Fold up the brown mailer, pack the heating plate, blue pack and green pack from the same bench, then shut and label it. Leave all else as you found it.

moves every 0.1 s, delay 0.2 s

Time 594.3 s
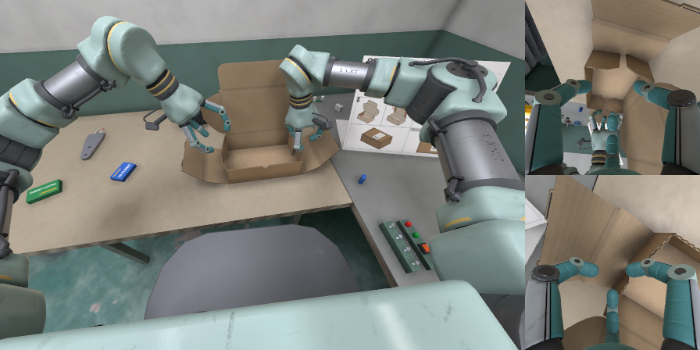C552 R534603364521598504404522485043t500470633i525514633m474515633e582542327 L460583348547588510431530565070t500543646i537479646m463478646e382555295 E494552

L439501497508510485500
Ri505504502 L444509500507508487500
Rm500501500 L451520504505506491500
L460533507503504494500
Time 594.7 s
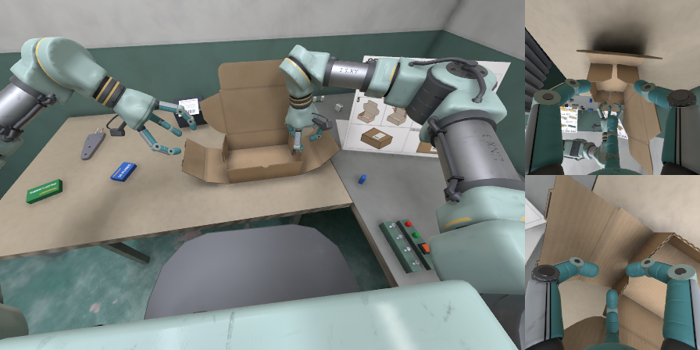C552 R534603364521598504404522485043t500470633i525514633m474514633e582542327 L439582347564576511445535576070t500543646i538478646m463478646e370561280 E494552

L468542510502502497500
Ri504502502m500501501 L478545509
L487542507
Rm500501501 L496538504500500500500
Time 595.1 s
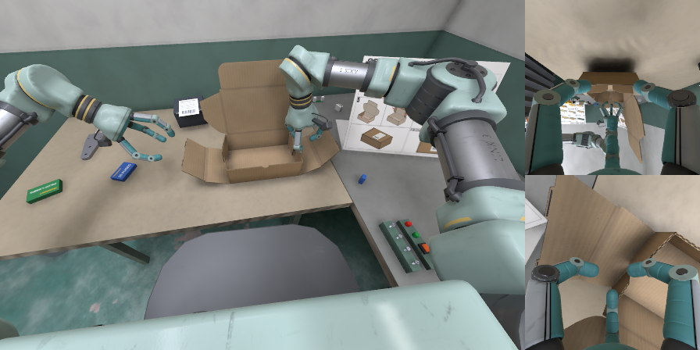C552 R534603364521598504404522485044t500470633i526516633m474515632e582542327 L425594350570571511451536580070t500543646i538478646m463478646e368566276 E494552

Rm500501501 L503536502
Ri503501502 L511529501
L519518502
L520507502
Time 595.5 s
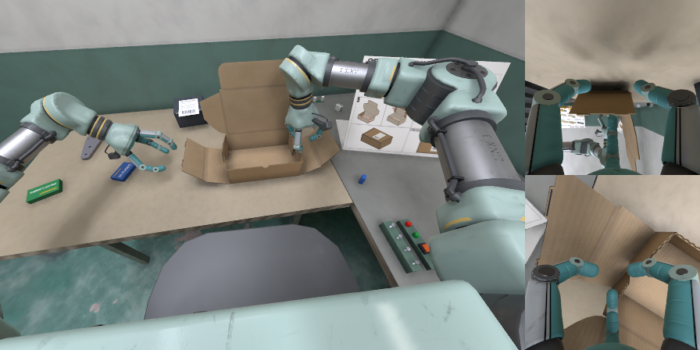C552 R534603364521598504404522485044t500470633i526516633m475514633e582542327 L424609352570570511452536580070t500543646i538478646m463478646e370572276 E494552

Ri503501502
hold
hold
hold
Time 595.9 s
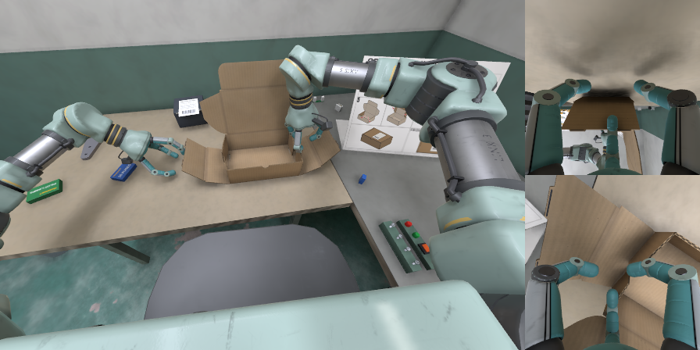C552 R534603364521598504404522485043t500470633i526515633m475514633e582542327 L428612352570571511451536580070t500543646i538478646m463478646e371574277 E494552

Ri502502502
hold
Ri502502501 L501498498
hold
Rm500502501
hold
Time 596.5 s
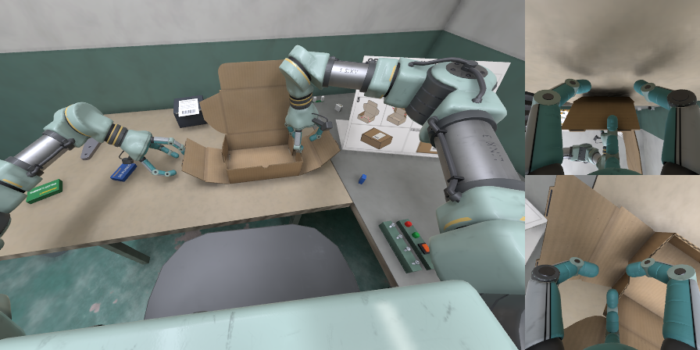C552 R534603364521598504404522485043t500470633i525515633m475514633e582542327 L428611352570571511451536580070t500543646i538478646m463478646e371574277 E494552

hold
Rm499501500
L504497500
L517491501
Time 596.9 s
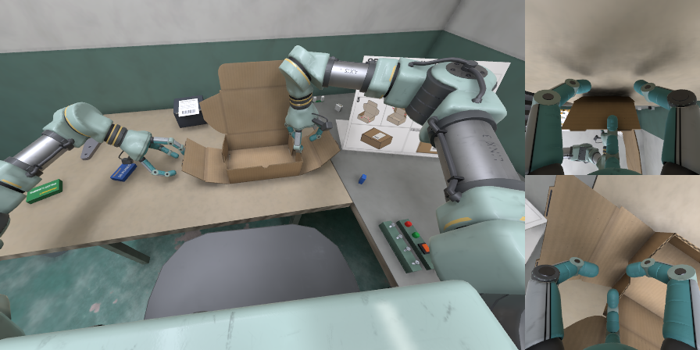C552 R534604364521598504404522485043t500470633i525515633m475515633e582542327 L428611352570571511451536580070t500543646i538478646m463478646e371574277 E494552

L533485503501501500500
Rm498501501 L544480504
Rm499501501 L547479505
L548478506
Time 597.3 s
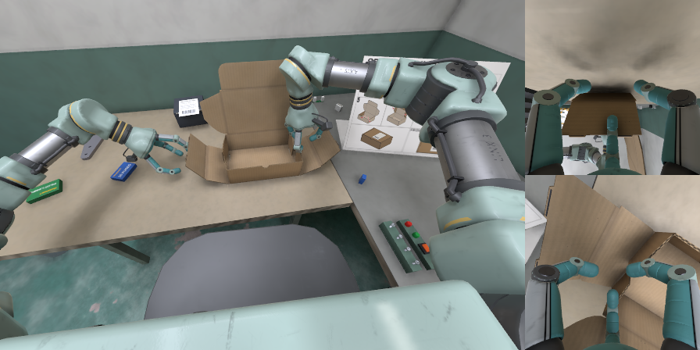C552 R534604364522598504404522485043t500470633i525515633m474515632e582542327 L439607353570571511452535580070t500543646i538478646m463478646e373574280 E494552

L549478507
Ri503501501 L551482507
L550486507
L544493505
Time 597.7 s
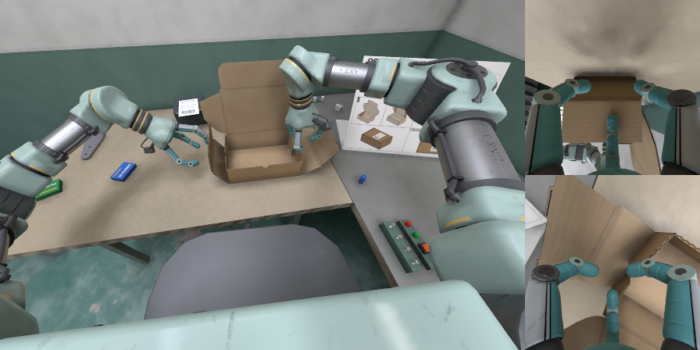C552 R534604364521598504404522485043t500470633i526515633m474515632e582542327 L455600356570571511452535580070t500543646i538478646m464479645e379573288 E494552

L535497504m498500500
Rm499500501 L525501502
L516502502500500501500
L510504501499500506500m497499501
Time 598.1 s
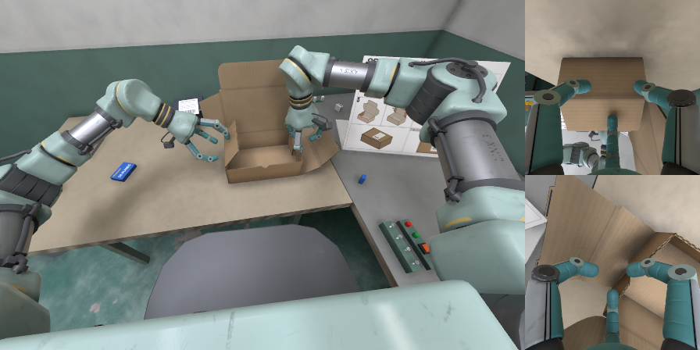C552 R533604364521598504404522485043t500470633i526514633m474515632e582542327 L467599358570571511452535581069t500543646i538478646m464479645e385573295 E494552

L507505500498500512500t500499500i499500500m500499500
L507507500497500517500t500496499i495503499m505502499
Rm499502502 L507508500497500519500t500491498i489506497m511506497
L505511500497500519500t500483496i479512493m522512493
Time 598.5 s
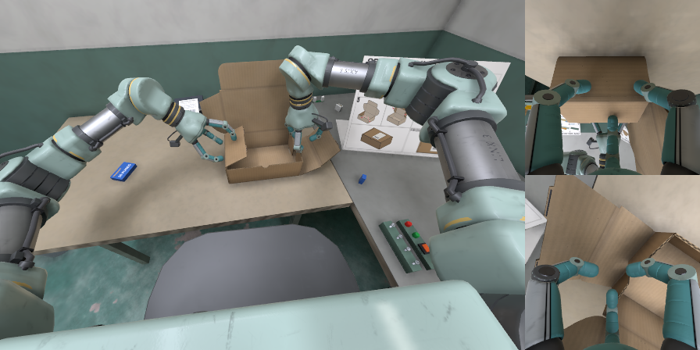C552 R534604364522598504404522485043t500470633i526514633m474514632e582543327 L469602358560580509448530580066t500541645i535480645m464479645e389570299 E494552

L503513499498500518500t500483495i479512492m524513491
Ri502502501 L503514500498499514500t500490496i485508494m518510493
L503515500499500510500t500500498i495500497m506503496
L504515500499500506500t500503497i498498490m503502488
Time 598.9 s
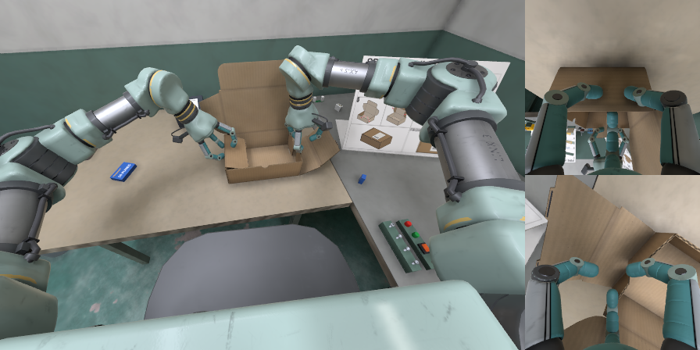C552 R534604364521598504404522485043t500470633i526514633m474515633e582543327 L469606358544589507443522579031t500524641i520492639m479488640e394563304 E494552

Rm500501500 L503516500499500504500t500499495i493500489m508505488
L502515500t500498496i497499493m504503493
L501512499t500509499i506494502m498499502
L501513499t500506496m497499503
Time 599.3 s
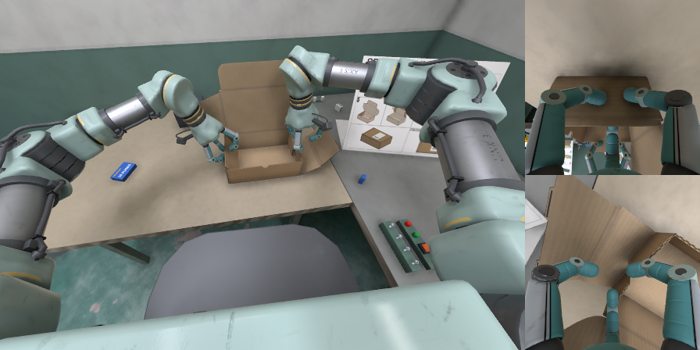C552 R534604364521598504404522485043t500470633i525515632m475515633e582543327 L470610358539592506441520579027t500526636i517493629m482489629e397563306 E494552

L500512499t500502496i504496503m498499502
Ri503502502 L499508499500500499500t500497497
L499505498501500498500t500493499i496501500m500500501
Ri503501502 L499504498501500497500t500501501i497500499m503502499
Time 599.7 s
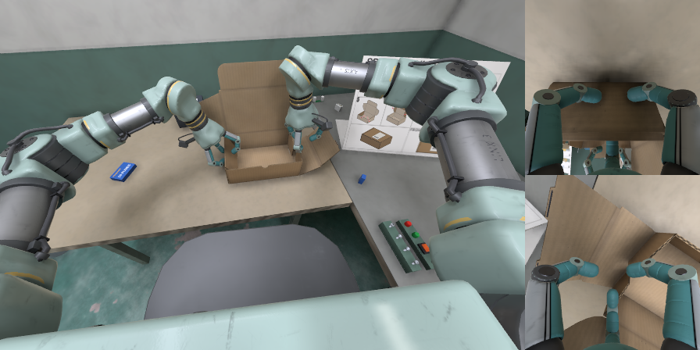C552 R533604364521598504404522485043t500470633i525515632m475515633e582542327 L470614358539592506441520579039t500530632i523488632m477487632e397565306 E494552

Lt500497499i491504495m510506495
L499503499500500498500t500492495i484508489m519511488
Rm499501500 L498503499t500488494i482509488m521512487
L498503499t500488494i482507488m523513484
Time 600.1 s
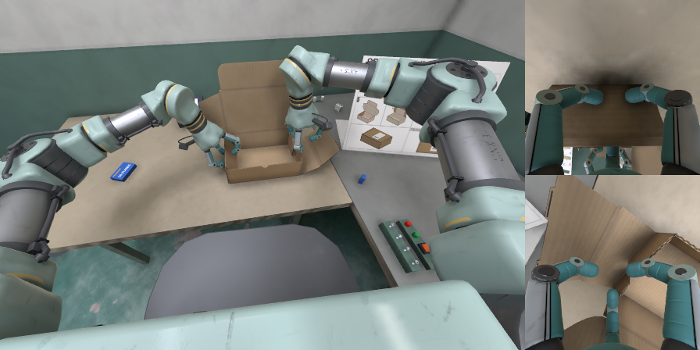C552 R534604364521598504404522485043t500470633i526514633m475515633e582542327 L470615358541591507442520579031t500526631i518492629m478488632e396567305 E494552

L498504499t500489495i486504492m523513483
L498505499t500487494i486504494m526515481
L498505498i488503497m525514482
Rm499501501 L498505498t500490496m524514482
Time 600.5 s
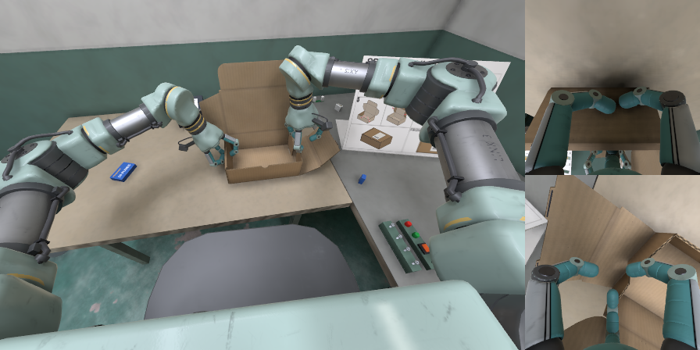C552 R534604364521598504404522485043t500470633i525514633m475515632e582543327 L469616358541591507442521579009t500515626i505501620m485491630e396568304 E494552

Ri503502502 Lt500493498i492501500m522512485
Rm499501501 L500503499t500495499i495499502m519510487
Ri503503502 L501502499t500497500i497499503m517509489
Lt500499501i501497505m513507492
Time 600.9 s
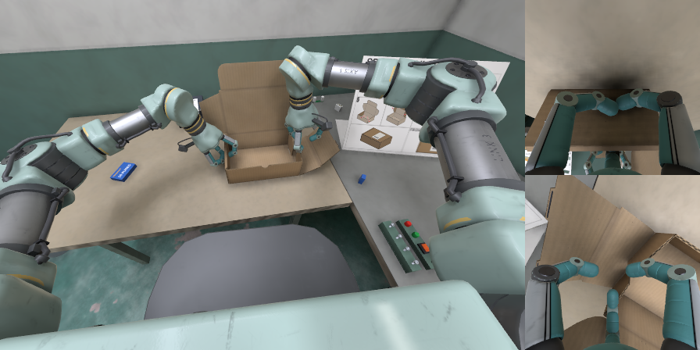C552 R534604364521598504404522485043t500470633i525514633m474515633e582543327 L469616358542591507442521579008t500515627i504501621m485492631e395568304 E494552

L502502500t500503503i508493509m504502498
Lt500505504i514489511m498498501
Lt500506505i514489511m497498501
Rm499500501 L502501499t500506505i511490507m497498501
Li507493504
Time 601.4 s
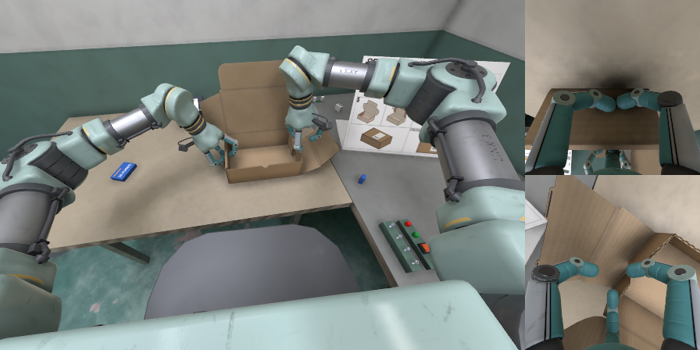C552 R534604364521598504404522485043t500470633i525515633m475515633e582543327 L469616358541591507442521579021t500519631i515493631m483490632e396568304 E494552

Ri504502502 Li501498500
Lt500502502i498501499
Lm502501500
R501501499
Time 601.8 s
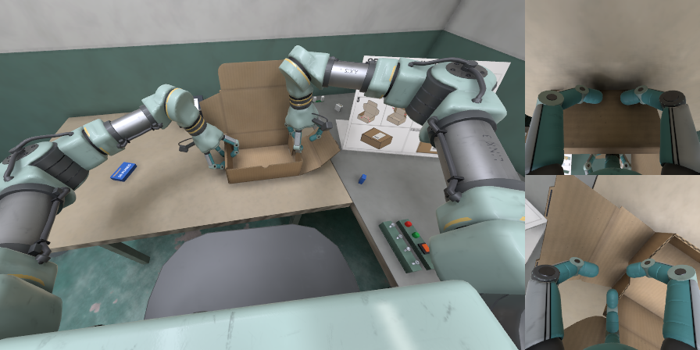C552 R534604364521598504404522485043t500470633i525515633m474514633e582542327 L470616358542591507442521579029t500522633i520488634m480489633e396568304 E494552

R501498499i504501502 Lt500498499i497502498m503502498
R501492499 Lt500495497i495503496m506503496
R501482498i503501501 Lt500494496i493504496m508504495
R499472498500499500500t500503500i499500499m503499499 Lt500496498i497501499m504503498
R494471495499495500500i497499498
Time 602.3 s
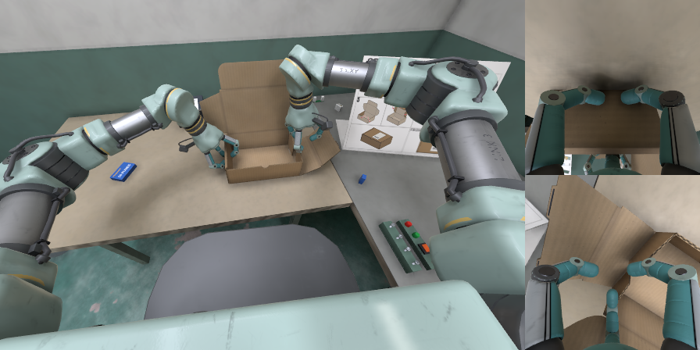C552 R534602364522598503404522485045t500470633i528516634m474515633e582541326 L470617358542591506442521579024t500520632i517491631m482489632e396568304 E494552

R487476493497490501500i497498498 Lt500499500m503502499
R481485490495485501500i497498499 Lt500501500i501498501m502501499
R477491489494482502500t500501499i498499499m502499499 Lt500500499
R475495488494480502500t500503499i495498498m505497498 Lt500501500
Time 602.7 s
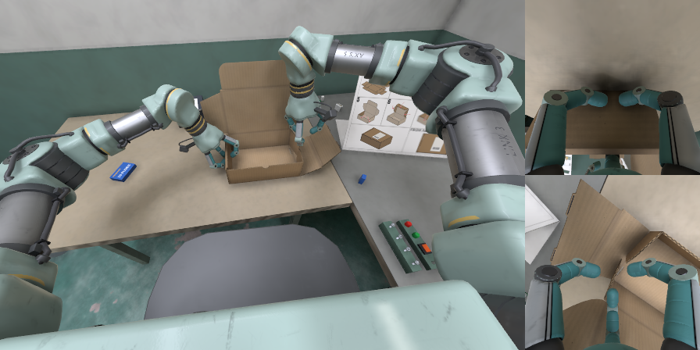C552 R530593362521598503405521475040t500473633i525514632m477514633e580535326 L470616358542591507442521579022t500519632i515492631m482489633e396568304 E494552

R474497487494480503500t500500499i499500500m501499500 Li501498501m501501499
R474497487494480503500t500502499i496498499m503498499
R474497486494480503500t500499501i500500501m498501501e482504505 Li501498501
R475498487493479502500t500499501 Lm501501499
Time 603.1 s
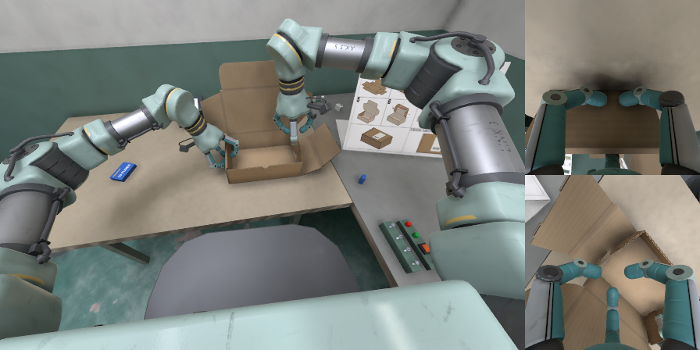C552 R522592359518598500412516454035t500475632i523513632m479512632e574534328 L470616358542591506442521579024t500519631i516491631m481489633e396568304 E494552

R475498486493479502500
R475497487494480503500
R474497487494480503500 Lt500499500i499500500m503502498
R475497487494480503500
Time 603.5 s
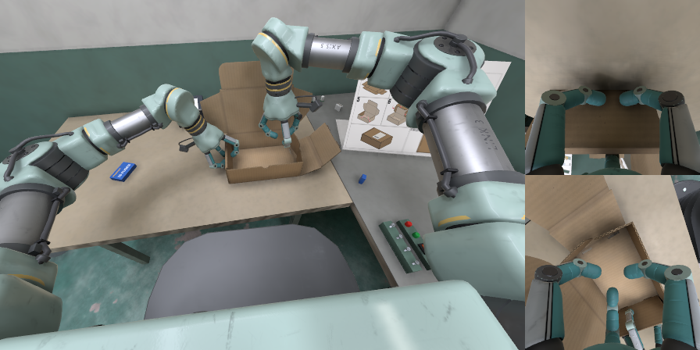C552 R513592354516599497427510433036t500474632i522513632m478513632e568534329 L470616358542591506442521579025t500520632i517491632m481488633e396568304 E494552

R474498487494480502500
R470499488494480502500
R465502488494481502500
R459505489494483503500
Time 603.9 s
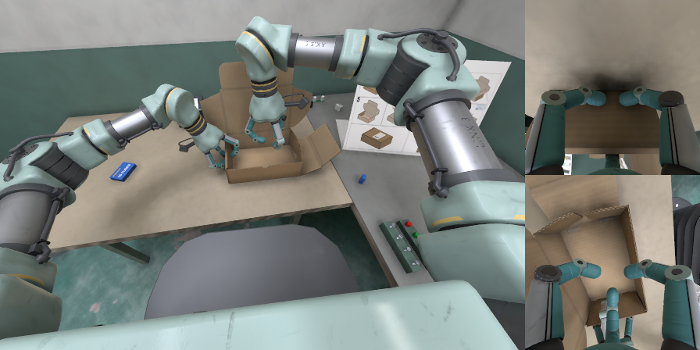C552 R504591350514599493445502417036t500474632i522513632m478513632e561533330 L470616358542591507442521579025t500519632i517491632m481489633e396568304 E494552

R455510489495485502500
R456516491496488502500
R462522492498490501500
R476521495 L501499499
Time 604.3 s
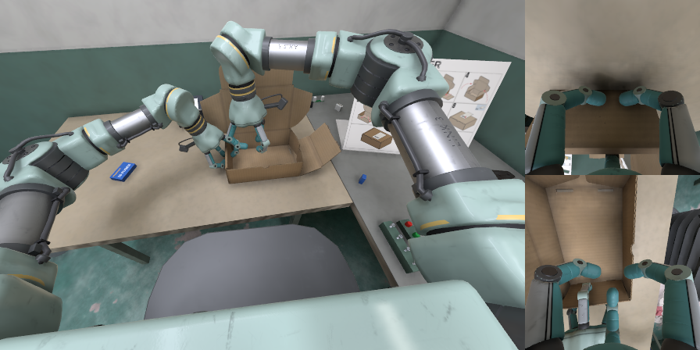C552 R490594347514598489463495407036t500474632i522513632m478513632e546535330 L470616358542591507442521579025t500519632i517491632m481489633e396568304 E494552

R489517497500497501500
R499513499
R502511499 Lt500499500i498501499m504503498
R502511499 Lt500494497i492504495m510506494
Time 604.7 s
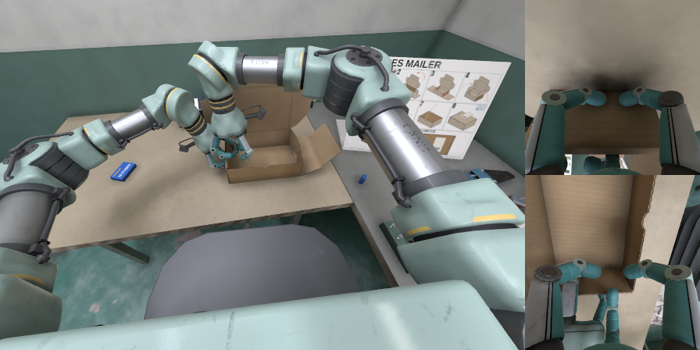C552 R481601345514598488470493405036t500474632i522513632m478513632e541540330 L470616358542591507442521579024t500519632i517491632m481489633e396568304 E494552

R502513499m498501502 L501500499t500490494i487507491m515509490
R503515499m496501504 Lt500488493i486508490m516509488
R504516499m494502506 Li489505493
R504517499m493502508 Lm515509488
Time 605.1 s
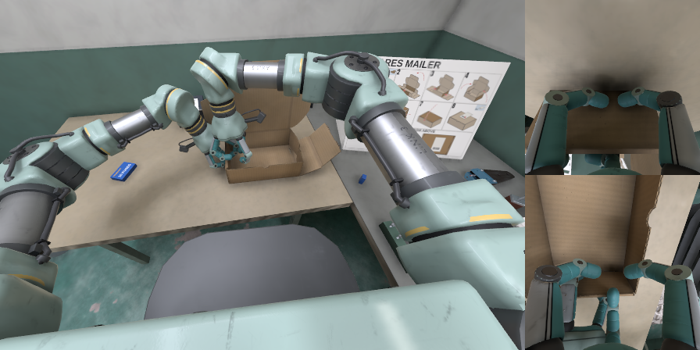C552 R480603345512599488470492405033t500474632i522513632m482512627e541541331 L470617358542591507442521579011t500515629i508497625m485491631e396569304 E494552

R504517499m491502510 Lt500490496i494501499m517511487
R504517499m489502511 Lt500492497i495500500m516510488
R505518499m487503512 Lt500494499i498499502m513508491
Rm484503514 Lt500497499i501497503m510507492
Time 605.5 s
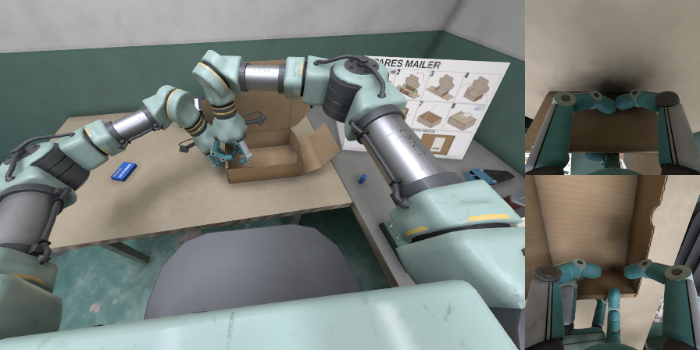C552 R480604346510599488470492405032t500474632i522513632m484512626e541542331 L470617359541591507442521578008t500513629i505499624m485491633e396569305 E494552

Rm482504514 Lt500499501i503496505m508505494
Rm480504515 Lt500500501i505495505m506504495
Rm480504515 Lt500501501i505495505m504503496
Rm479504514 Lt500502502i504495504
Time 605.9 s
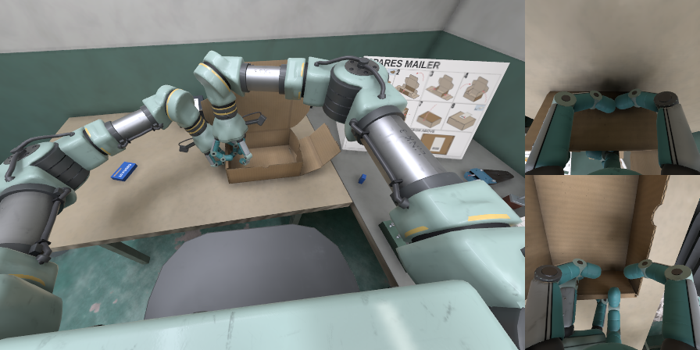C552 R480604346509599488470492405032t500474632i522513632m484512627e542543332 L469617359541591507442521579009t500513629i507498626m485491634e396569305 E494552

Rm478503514 Li503496503m503502497
R504516498500501495500 Lt500503502i503497502m502501497
R505514498500502495500m477503513 Lt500505502i505496502m500500498
R506511498m476503513 Lt500507503i506495502m498499499
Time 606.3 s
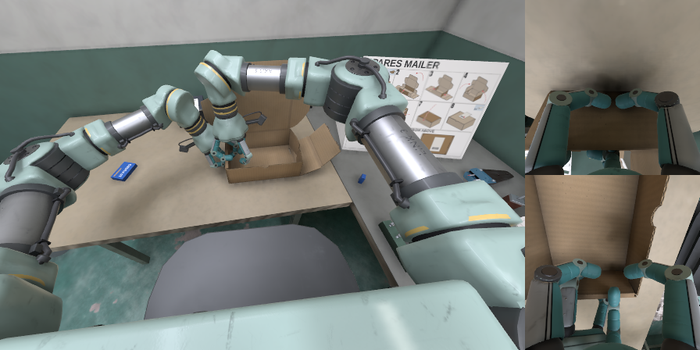C552 R480604346509599488470491405033t500474632i522513632m483512628e542543332 L469617359542591507442521579014t500514630i512494630m484491634e396569305 E494552

R506507499
R507502499m477503511 Lt500504502i503497502m498499500
R507497499m479503509 Lt500503501i502498501m499499500
R506487499 Li501498501
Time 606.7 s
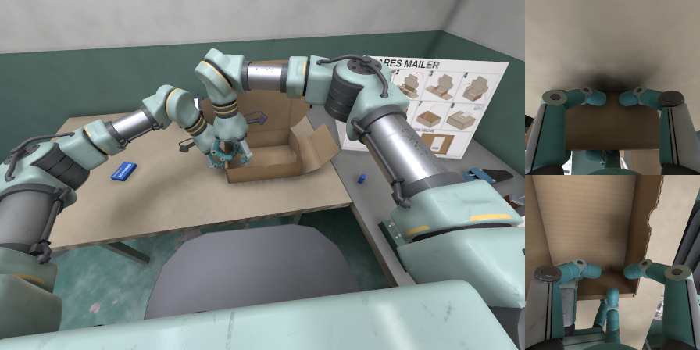C552 R481602346510599488469491405037t500474632i522513632m477513634e543542332 L470617359542591507442521579025t500521632i518490632m482490633e396569305 E494552

R507477500500500498500t500494501i506503501m480505504
R522473503500501503500t500491506i513507511m475509507 Lt500500501
R541474507500502510500t500486512i511506511m482511507 L501498498500500501500t500503500i504496500m496498500
R557479510500503514500i510505510m504504505e575506500 L502498497500500508500t500504500i504498500m496497500
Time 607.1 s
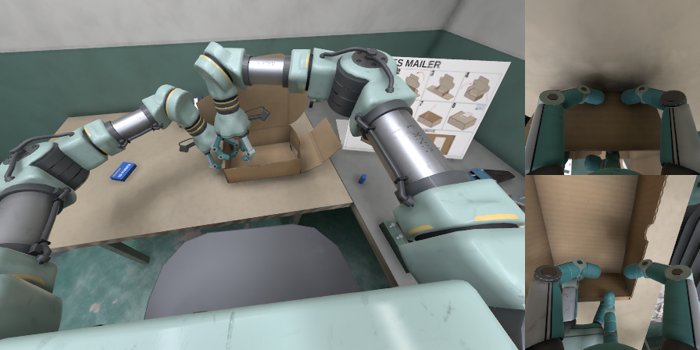C552 R485596345511599488469491405060t500469635i528516636m453519642e546537330 L470617358542591506442521579028t500523633i519489633m482489633e396568304 E494552

R562481511500503516500t500494506m516499500 L503499497499500516500t500503499
R561482512500502516500m516497499 L503499496499500521500m498499500
R560483512500502516500m509498499 L501500496499500523500
R559483512499502516500t500498500 L500501495499500523500
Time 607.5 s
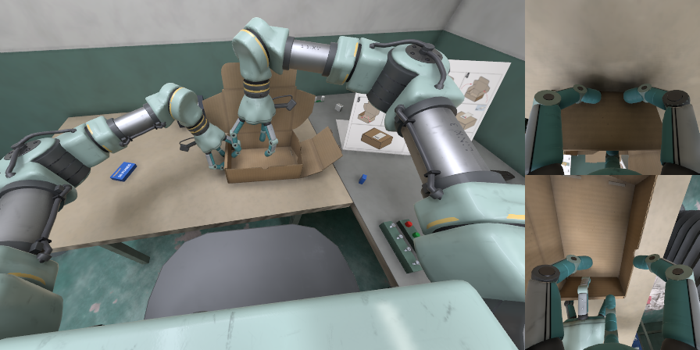C552 R503590350492599488468486406072t500459645i538521646m459523646e572539329 L470617357529596506440513579036t500526633i523487633m478487633e400564307 E494552

R559485511499502517500 L500501495499500524500
R560488512500502517500 L501501495499500524500
R561491513500503518500 L501501496499500522500
R561494514500503518500 L501504497499500515500
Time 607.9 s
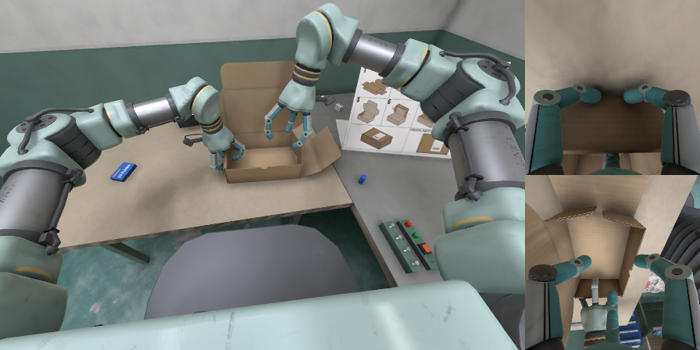C552 R521585354475596487469480407071t500457645i538521646m462522646e596543321 L469618356505600504438499579037t500526632i523487633m477487633e410554314 E494552

R560496514500503518500 L500507498
R559497514500502518500 L499509498
R559497513500502518500 L498509499
R558499512500502518500
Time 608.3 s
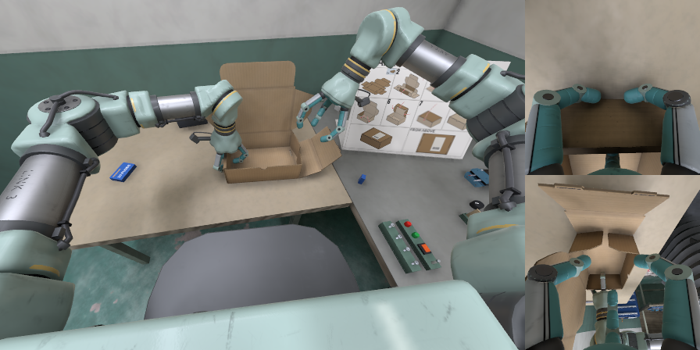C552 R541583359454588489471473408071t500457645i538521646m462522646e612548310 L469620355488599503439490579037t500526632i523487633m477487633e416552316 E494552

R557503510500503517500 L498506499500500501500
R551514505500502514500 Lm499499502
R544525498500502509500 Lm498499503
R535536491500501503500 Lm497498504
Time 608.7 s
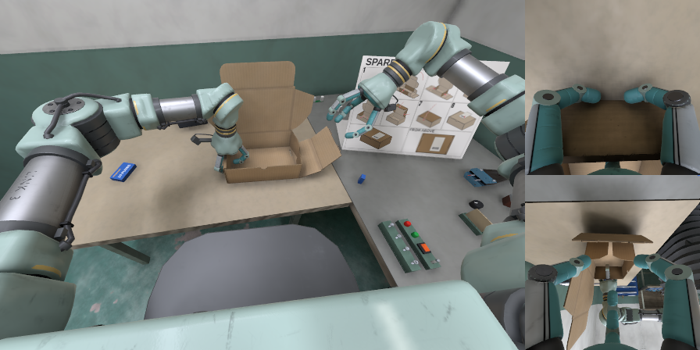C552 R564584364434574490475466409071t500457645i538521646m462522646e620553302 L469621356488599504439489579036t500526632i523487633m479488630e416553316 E494552

R529540488500500498500 L497504498
R520538489501500491500 Lm496498505
R511534492502500486500
R502529495503500481500 Lm496498506
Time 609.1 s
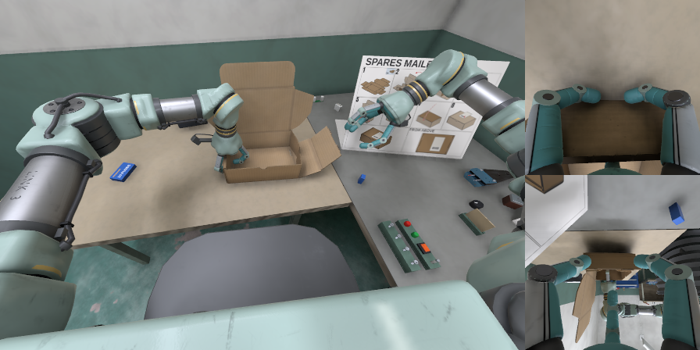C552 R575598361434574491475466409071t500457645i538521646m462522646e625558296 L469621356488599504439489579036t500526632i523487633m479487630e416553316 E494552

R496526497503500482500
R487520498501500490500 Lm495497506
R480514497500500500500 Lm495497506
R482507497499500504500
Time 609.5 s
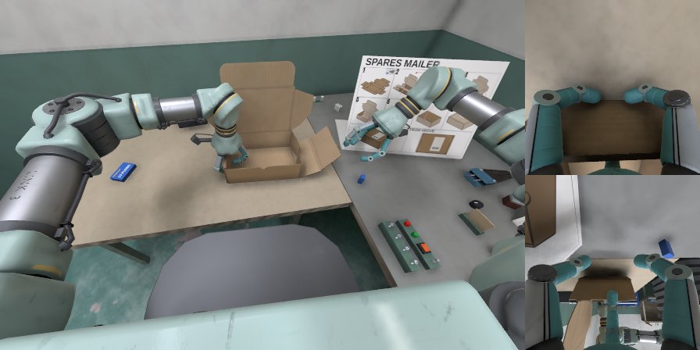C552 R576607360448585493470474408071t500457645i538521646m462522646e625559296 L469620356488599504439489579036t500526632i523487633m478487631e416552317 E494552

hold
Lm494497506
hold
Lm493497506
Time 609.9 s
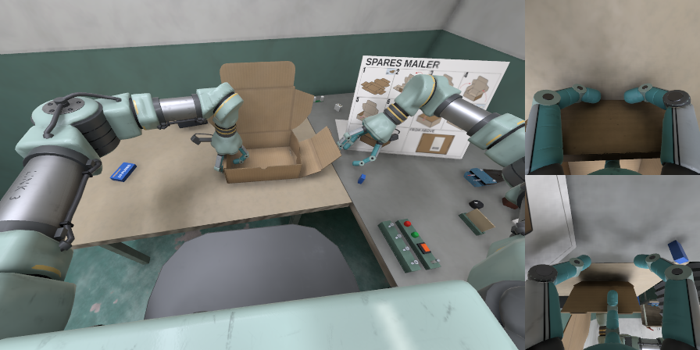C552 R571610359446584492470473408071t500457645i538521646m462522646e624560296 L469620356488599504439489579036t500526632i523487633m479487632e416552317 E494552

Lm493496506
hold
R499499499 Lm492496506
hold
R498498498
hold
R499498499 Lm491496506
hold
Lm491495507
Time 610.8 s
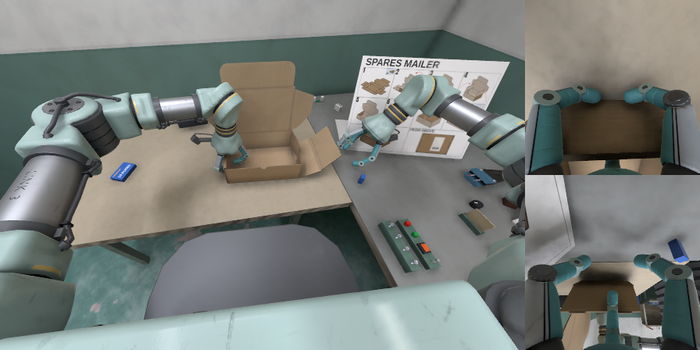C552 R571610359446584493470473408071t500457645i538521646m462522646e625560296 L469620356488599504439489579036t500526632i523487633m478487632e416552317 E494552

R494498499500501503500
R485497499499502509500 Lm490495507
R477496498499503514500
R473495498498504516500
R468492501499504514500
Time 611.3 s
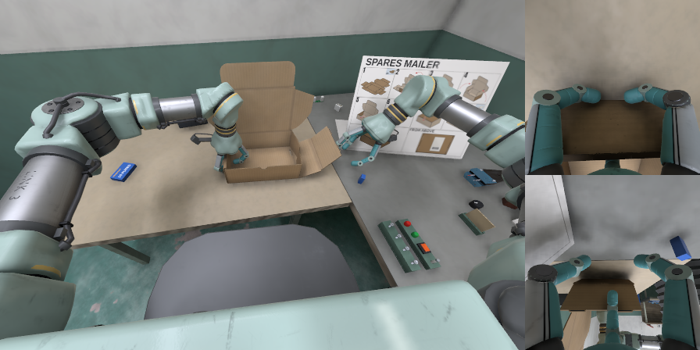C552 R568609359441580493471470409071t500457645i538521646m463522646e625562296 L469620356488599504439489579036t500526632i523487633m478487632e416552317 E494552

R461487507
R454482512 Lm489495507
R449478516
R448480514500500500500
